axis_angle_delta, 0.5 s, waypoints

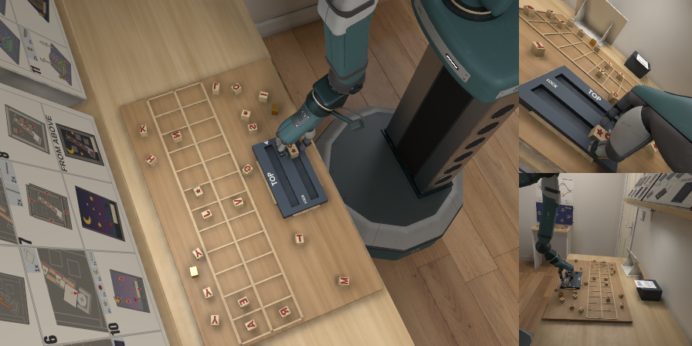R 448 56 50, 1 7 -100, 100 1 1, 19, tips 16 22 125, 16 67 125, 6 44 72. Base. Camera 753 526 1206, -17 -35 -92, -92 38 2

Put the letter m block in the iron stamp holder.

position: 1.1 13.7 3.2; rotation: -0.28 -0.07 0.96 32.0; gripper: 1.8; thumb: 0.0 0.3 0.0; index: 0.0 0.2 0.0; middle: 0.0 -0.1 0.3
base: 0.0 0.0 0.0
